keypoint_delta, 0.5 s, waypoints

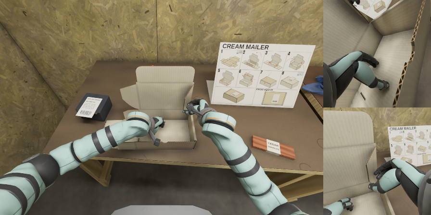R 101 462 378, -58 69 43, 59 0 80, 25, tips 12 21 104, 17 61 105, 3 56 105. L -19 598 355, 1 100 1, -52 1 -85, 55, tips 12 -6 105, 17 -73 105, 4 -73 106. Base. Head 0 45. Camera 1393, 0 77 64, 100 0 0

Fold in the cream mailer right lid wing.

R470505554493500479491500492t501497500i502500498m501504500 L497513499505500505499499498t508496500i500499500m499496500 B500500500
